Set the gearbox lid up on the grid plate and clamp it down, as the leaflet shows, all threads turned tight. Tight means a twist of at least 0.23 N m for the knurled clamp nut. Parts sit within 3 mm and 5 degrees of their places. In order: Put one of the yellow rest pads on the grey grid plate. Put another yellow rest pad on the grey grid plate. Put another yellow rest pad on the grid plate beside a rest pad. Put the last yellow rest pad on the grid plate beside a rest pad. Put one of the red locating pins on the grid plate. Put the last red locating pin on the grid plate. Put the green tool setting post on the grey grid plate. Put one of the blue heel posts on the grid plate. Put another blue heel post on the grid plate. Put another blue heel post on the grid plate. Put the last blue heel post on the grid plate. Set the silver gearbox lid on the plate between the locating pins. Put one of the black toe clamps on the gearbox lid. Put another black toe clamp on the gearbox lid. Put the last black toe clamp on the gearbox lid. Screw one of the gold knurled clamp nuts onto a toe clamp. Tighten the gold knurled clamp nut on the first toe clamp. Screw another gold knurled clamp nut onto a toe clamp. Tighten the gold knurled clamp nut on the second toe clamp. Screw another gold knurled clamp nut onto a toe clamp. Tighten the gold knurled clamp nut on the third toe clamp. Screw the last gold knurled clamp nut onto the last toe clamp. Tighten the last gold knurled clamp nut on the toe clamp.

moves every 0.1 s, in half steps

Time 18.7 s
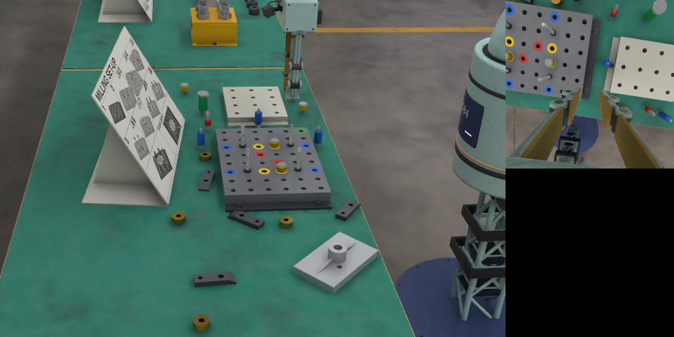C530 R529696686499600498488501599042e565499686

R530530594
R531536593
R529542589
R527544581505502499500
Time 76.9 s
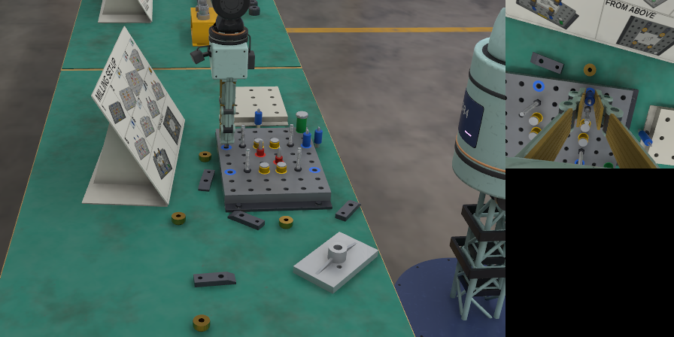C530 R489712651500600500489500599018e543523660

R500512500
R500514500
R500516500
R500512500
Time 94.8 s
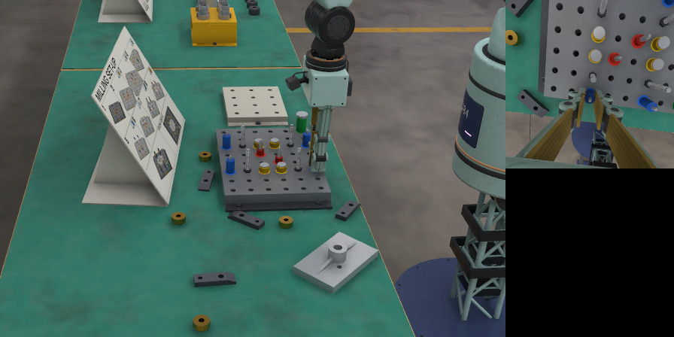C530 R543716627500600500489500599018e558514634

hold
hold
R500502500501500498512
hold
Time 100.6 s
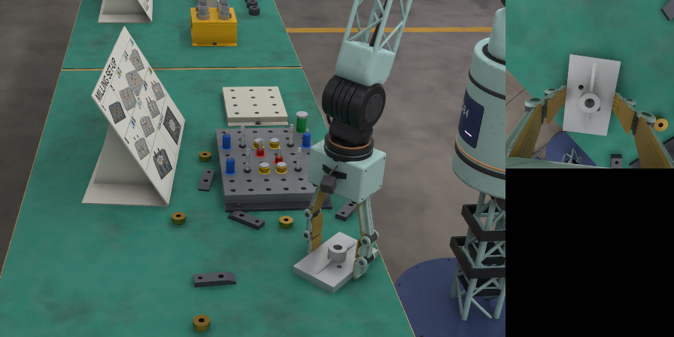C530 R547724546500600500423500564095e579532582

hold
hold
R499490502
R496478507502498501500
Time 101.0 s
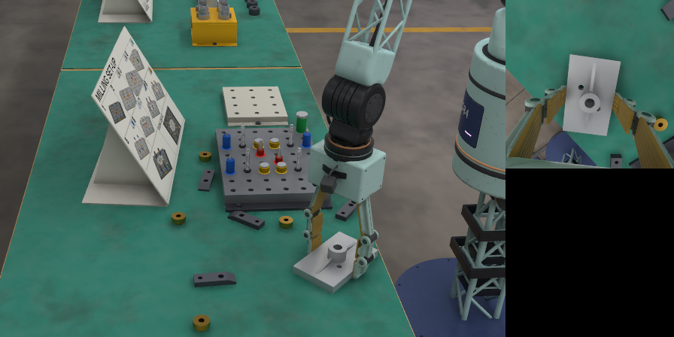C530 R547724546500600500423500564095e579531582

R492458521500494500500
R487446539500490500500
R481440561500484500500
R473444574500480500500
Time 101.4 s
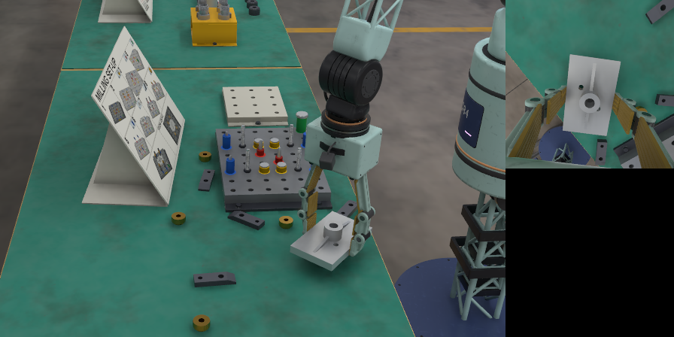C530 R545716552499600500419500559095e580522590

R470452582501480498500
R471460585504480498500
R470466587503478499500
R469470588502478501500
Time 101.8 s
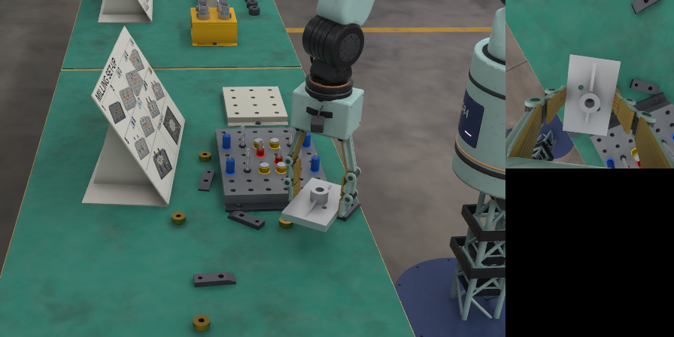C530 R539706571500600499411501545095e576514605

R469472588503480499500
R467476587504480500500
R466478589504478500500
R468480590503478499500
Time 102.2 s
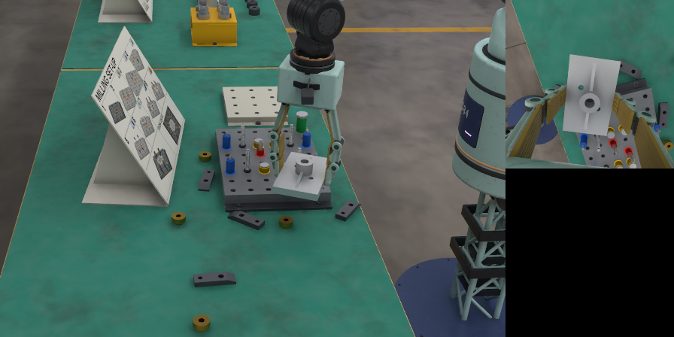C530 R531701593500600499404501526095e572509620

R470480591502480501500
R468482590503480502500
R467486592503480502500
R467490592504478500500
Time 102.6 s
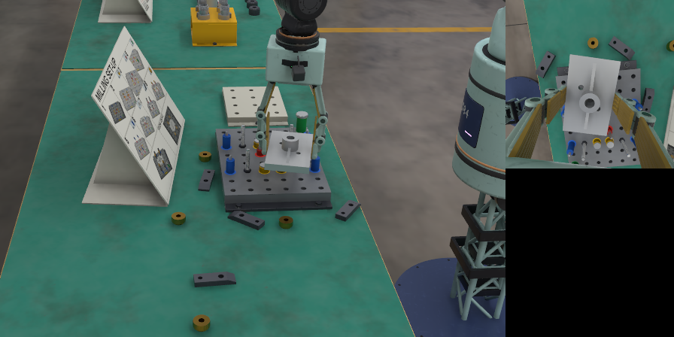C530 R524698613500600499400500510095e568505634

R467492592503478499500
R468496590502480501500
R471502581503484502500
R475506566503486502500
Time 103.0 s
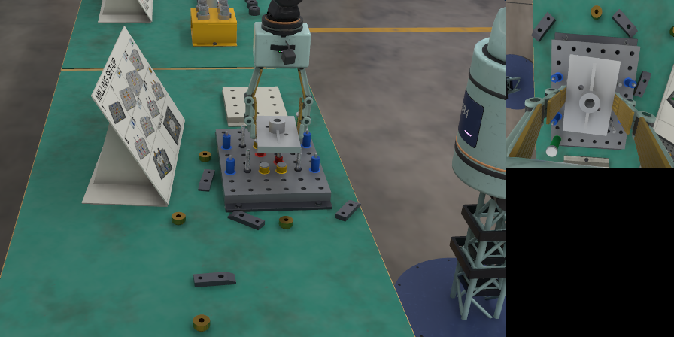C530 R517698633500600498400500494095e563505648

R485510542504490500500
R491512523
R496508507
hold
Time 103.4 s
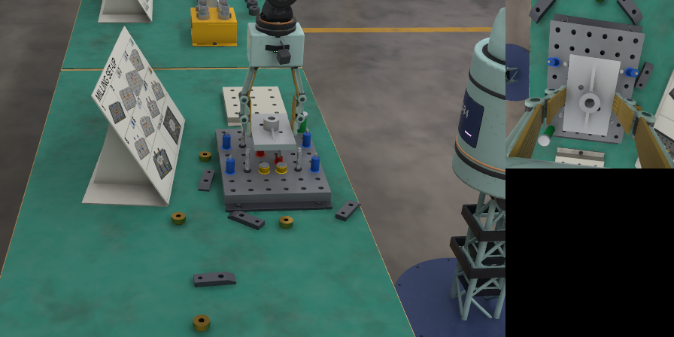C530 R515701639500600500401500490095e559507651

hold
hold
R501500498500498500500
R501504498
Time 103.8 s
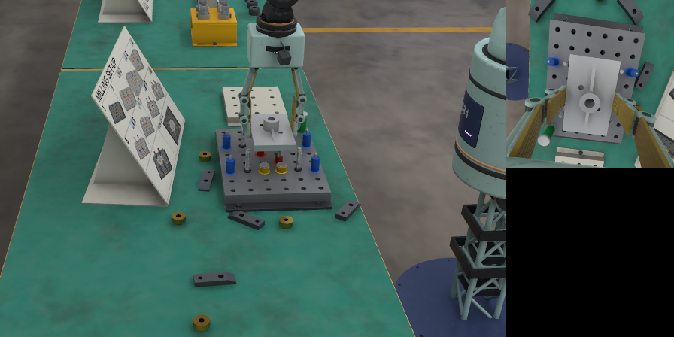C530 R515701639500600500401500489095e559508651

R500512500
R500518500
R500520500
R500518500
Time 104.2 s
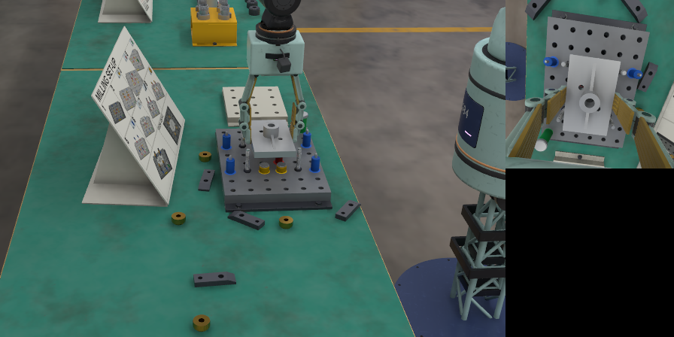C530 R515705639500600500401500489095e556511650

R500514500
R500512500
R500512500
R500512500
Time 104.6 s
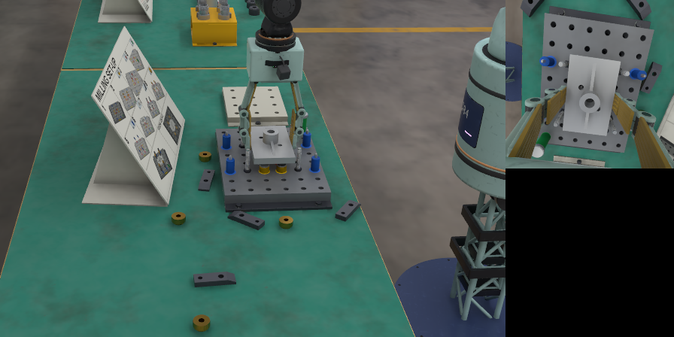C530 R515709639500600500401500489095e554514649

R500510500
R502506501
R500502500
R500500500
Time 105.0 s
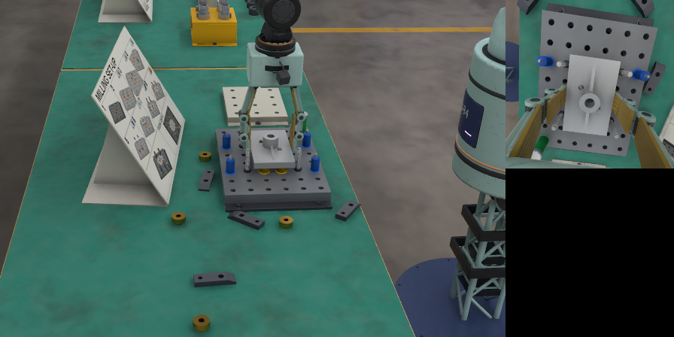C530 R515712639500600500401500489095e552516649

hold
hold
hold
R500500500500500500512
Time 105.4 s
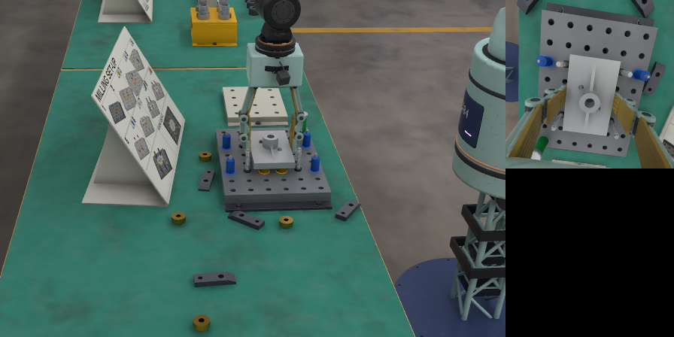C530 R515712639500600500401500489095e552516649

hold
hold
hold
hold
R500490500
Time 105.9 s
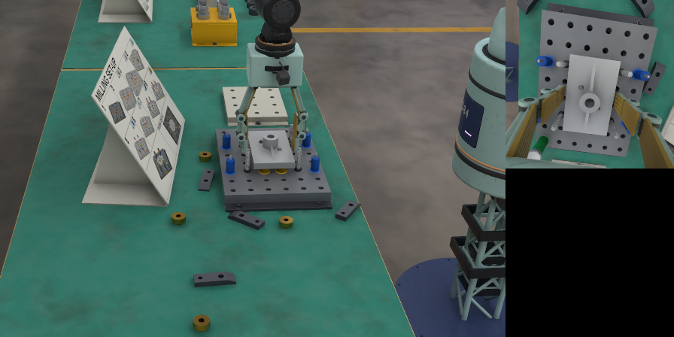C530 R515712639500600500401500489108e552516649

R500474500
R501452498
R500438496
R496438484500506500500
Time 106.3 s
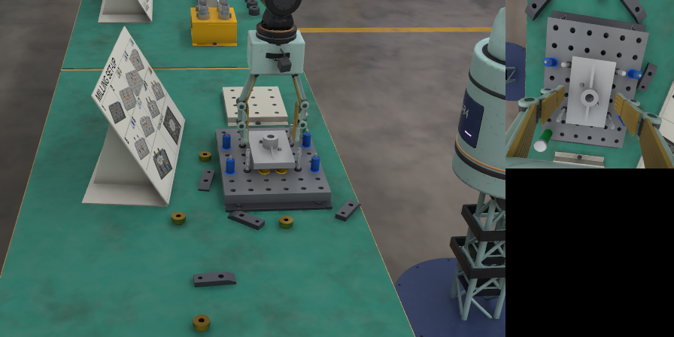C530 R515703638500600500401500489108e558509650

R491448467500512500500
R485462443501520498500
R480474423501528498460
R475488411500532500460
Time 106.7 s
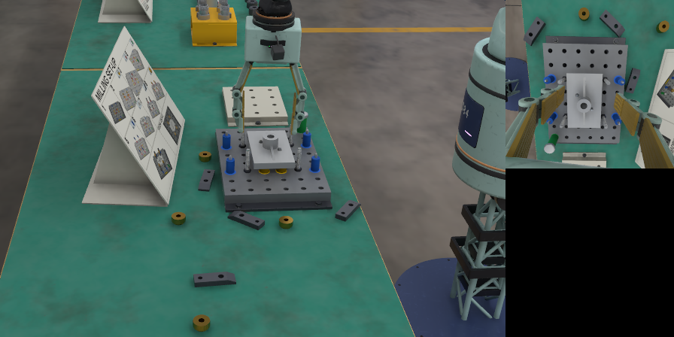C530 R512693627500600501400500504108e565505644

R477498408498532499460
R477504408498532499460
R478510411497532501460
R478512411497532501466
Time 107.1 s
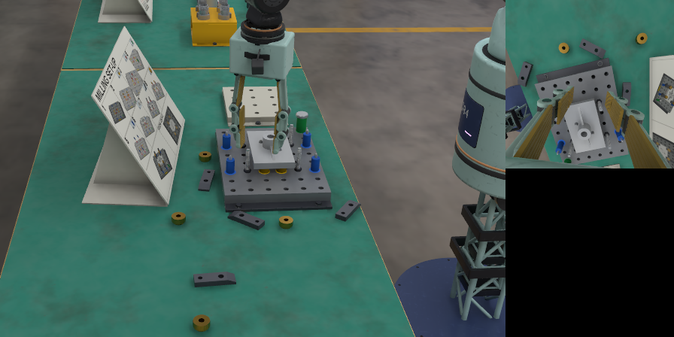C530 R507694607501600501404500529063e564510632

R477514412496534502500
R478518411496534502500
R477520412496532502500
R477522412497532501500
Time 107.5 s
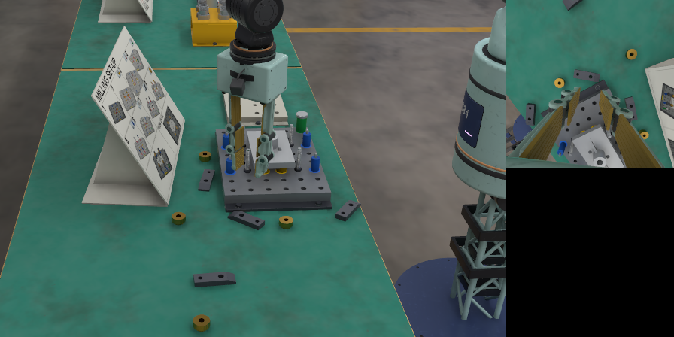C530 R502697587501600501415500553044e562517620

R477524412497534501500
R479524413496534502500
R478524415496534502500
R478526415496534502500
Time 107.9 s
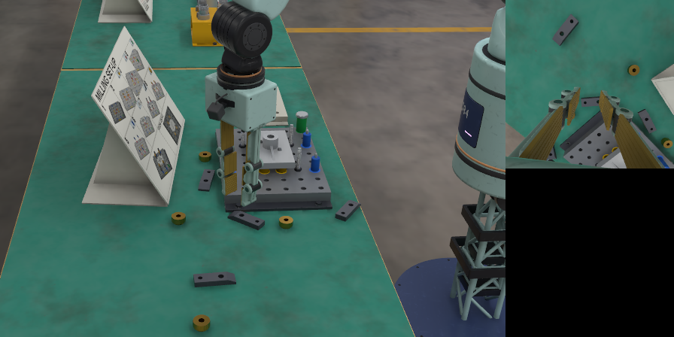C530 R497702568501600501432500574044e560528609

R480530416496534502500
R480530416498534503500
R478528415498534503500
R477532417496536502500
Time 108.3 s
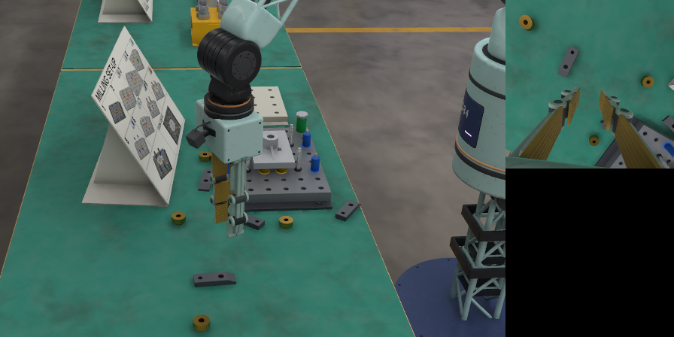C530 R492708549501600502454499589044e558540597

R478532420495534504500
R481532426495530504500
R485528438496526502500
R489524459496518502500
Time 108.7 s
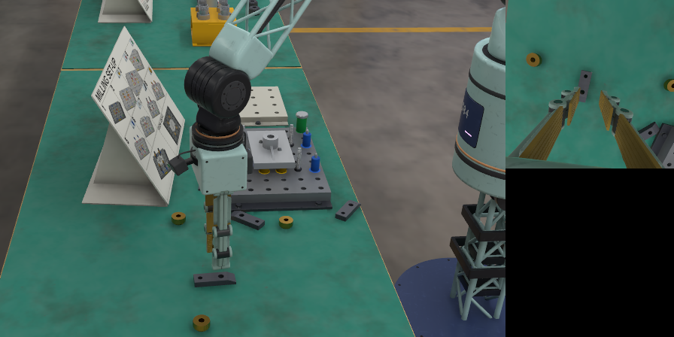C530 R488715533501600502477499597044e556553588

R493518477496510502500
R496508491
hold
hold
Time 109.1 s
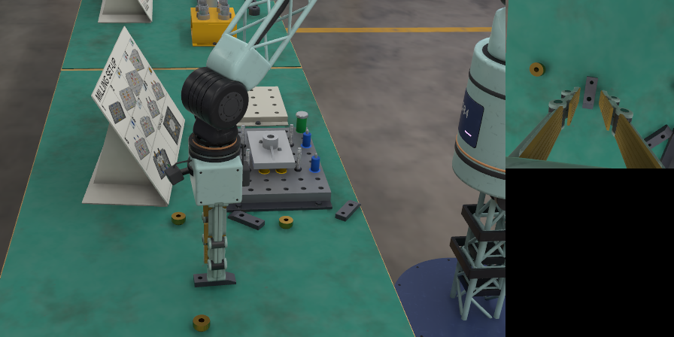C530 R487717530500600501482499598044e556556587

hold
R500506500
R500512500500502500500
R500522500
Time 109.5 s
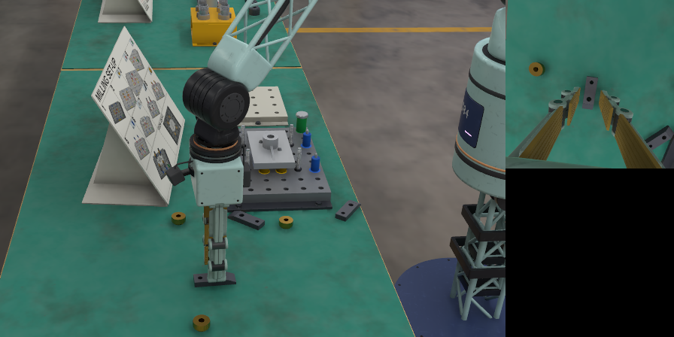C530 R487718530500600500482500598044e556556586

R500530500
R500526500
R500516500
hold
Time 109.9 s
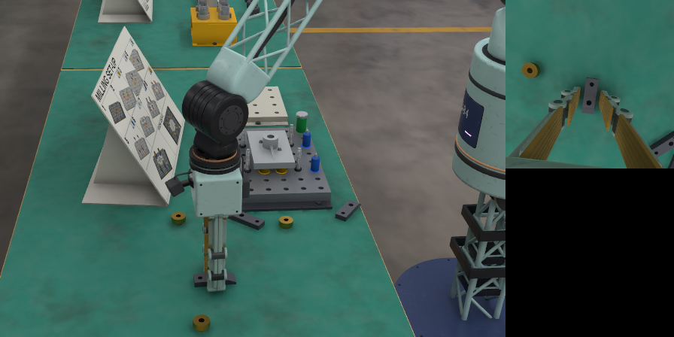C530 R487723530500600500482500598044e554560585

hold
hold
R499500502500502500460
R500502500500502500460
R500500500500500500460
